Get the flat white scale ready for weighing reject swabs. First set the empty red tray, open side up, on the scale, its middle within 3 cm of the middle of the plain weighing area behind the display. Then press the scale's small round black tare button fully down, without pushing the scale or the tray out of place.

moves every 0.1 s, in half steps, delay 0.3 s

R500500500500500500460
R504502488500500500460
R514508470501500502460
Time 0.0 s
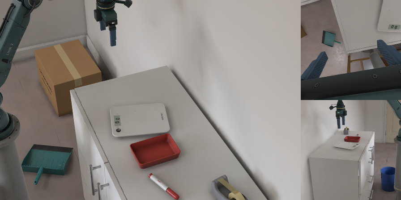C541 R457767655500600500538500408110

R525514446503500501460
R533520425503500501460
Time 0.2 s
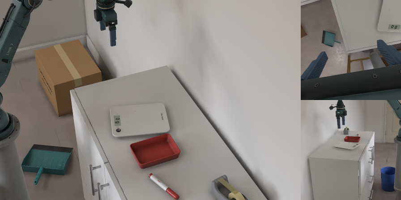C541 R457767654500600500538500408110

R539522412503500501470
R541524408503500501500
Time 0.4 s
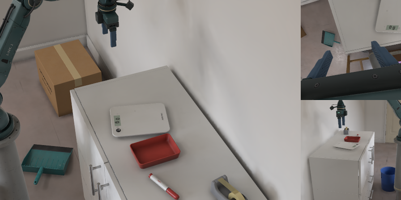C541 R459768650499600500538501408076

R541524408
R541524408501500502500
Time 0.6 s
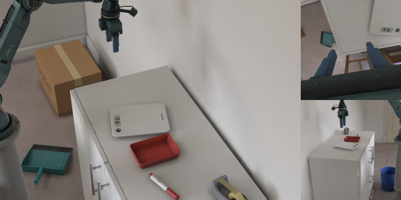C541 R463770641499600502538502408055

R541524408503500501500
R542524410503500501500
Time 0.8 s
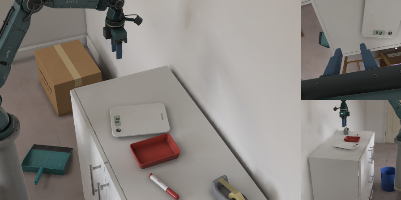C541 R468774629499600503538503408040

R542524410503500501500
R541524408503500501500
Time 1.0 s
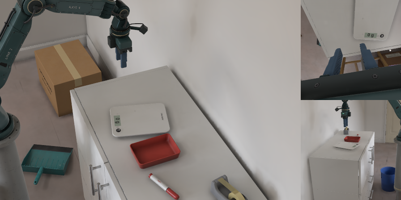C541 R473776618498600504539504408040

R542524405503502501500
R543524407504500502500
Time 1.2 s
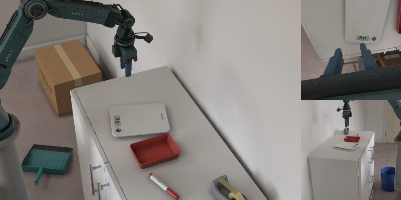C541 R476778611498600505538505408040

R542524410
R541524408501500502500
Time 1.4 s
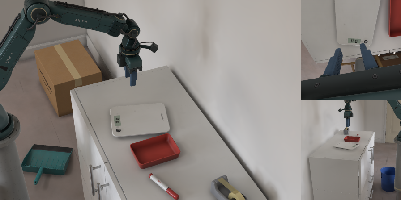C541 R481781601498600506538507408040

R541524408503502501500
R541524408503502501500
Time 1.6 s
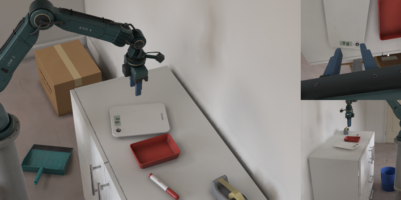C541 R485784591497600508538509408040

R542526410503500501500
R541528411
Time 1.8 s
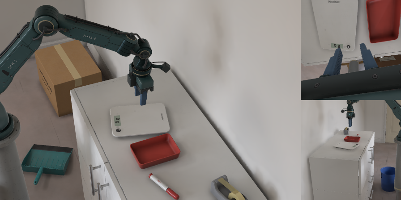C541 R490786580496600509538510408040

R539534412503500501500
R538544414
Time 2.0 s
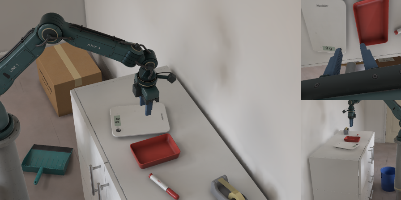C541 R494789570496599510538511408040

R534554427
R528564442503500501500
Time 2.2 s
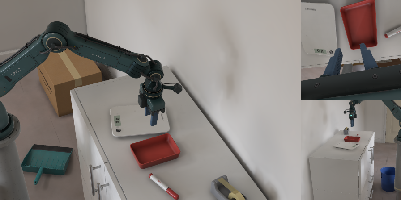C541 R500793558495599512538513408040

R517564463
R507556484
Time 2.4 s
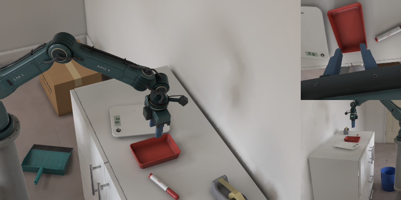C541 R503797552495599512538513408040

R502536496
hold
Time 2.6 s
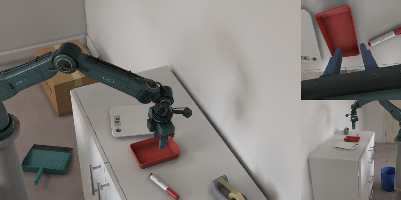C541 R505806545494599514538515409040

hold
hold
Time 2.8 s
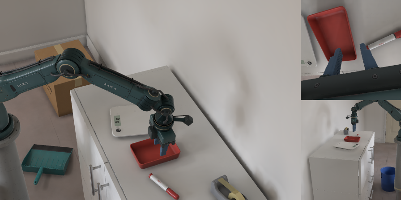C541 R506811545494599513538515409040

hold
R505522504
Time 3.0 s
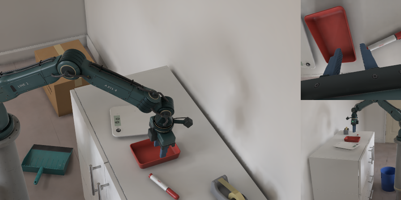C541 R506811545495599513538514409040

R509544506
R507558507500498500500
R504560507
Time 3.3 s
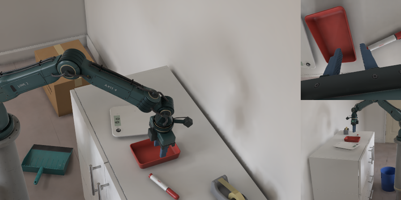C541 R506811545495599513538514408040

R499554506
R498536504
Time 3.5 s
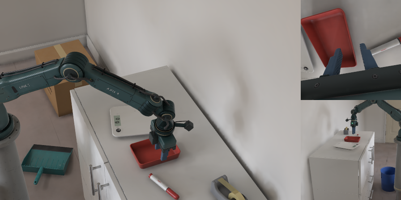C541 R507817546495599513538514409040

R499518503
hold
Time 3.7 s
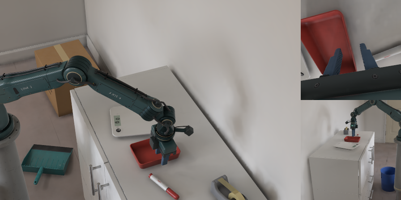C541 R507824547495599513539514409040

hold
hold
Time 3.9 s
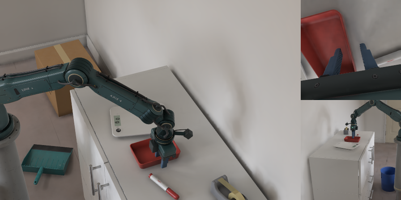C541 R507827547495599513539514409040

R500500500500500500460
hold
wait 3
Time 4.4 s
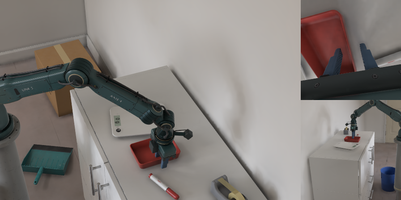C541 R507827547495599513539514409040

hold
R500490500
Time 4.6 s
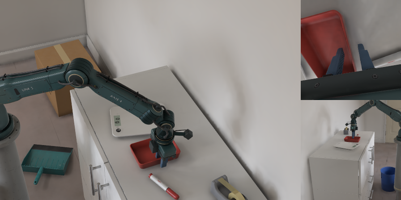C541 R507827547495599513539514409021

R500472500
R500456500
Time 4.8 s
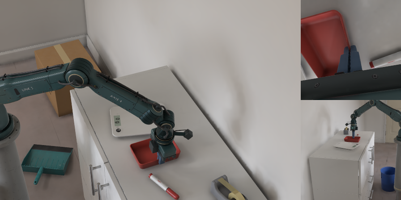C541 R507827547495599513539514409002

R500450500
R500460500
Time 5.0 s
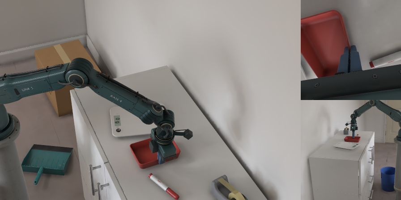C541 R507826547495599513539514409002

R500480500
hold
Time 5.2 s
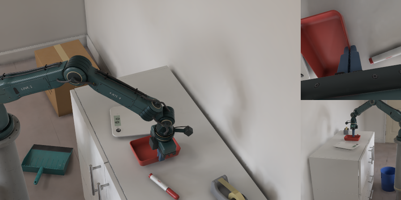C541 R507822547495599513539514409002

hold
R495500518500504500500
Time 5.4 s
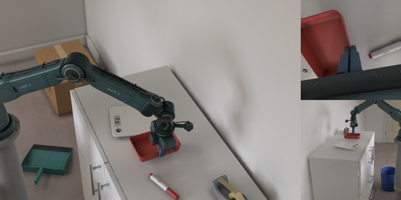C541 R507817547495599513539514409002

R488498541500508500500
R481496564500512500500
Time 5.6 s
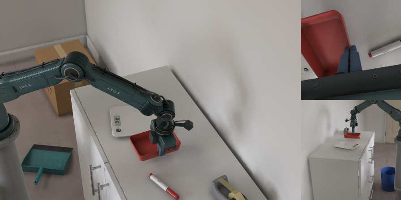C541 R507817547495599513539514409002

R476496582501514502500
R472496591500514500500
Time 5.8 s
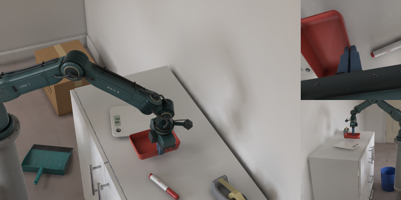C541 R506817550495599513537514408002

R472496594500514500500
R472494591500516500500
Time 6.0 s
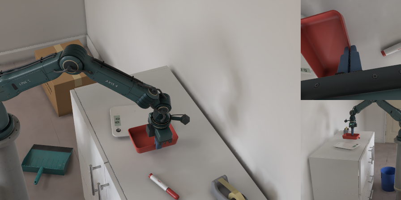C541 R504816557496599513532514406002

R473496588501516502500
R476502579503514501500
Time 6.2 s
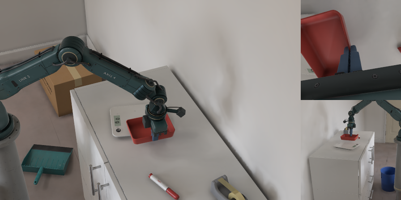C541 R501816567497599513527514405002

R481510564502512499500
R487522544500510500500
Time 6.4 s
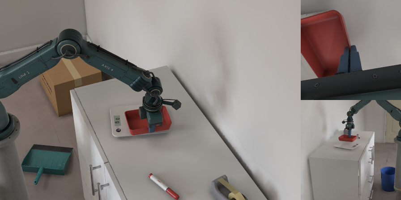C541 R498815577497599513521514403002

R493530526500506500500
R496530512
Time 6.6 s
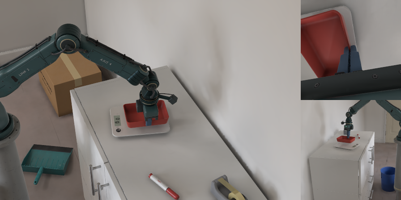C541 R495816586498599514516514402002

R498522504
R500512500
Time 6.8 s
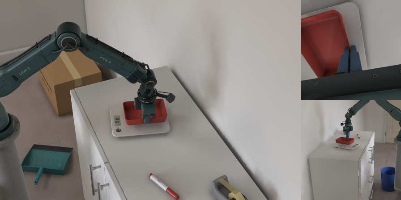C541 R494820590498599514512514402002

hold
hold
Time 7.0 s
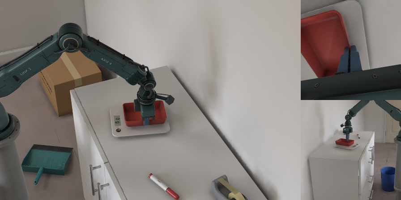C541 R494822591499599514512514402002

hold
R500500500500500500520
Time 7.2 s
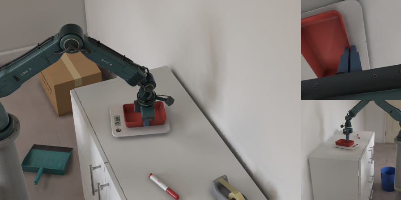C541 R494823591498599514512514402002

hold
hold
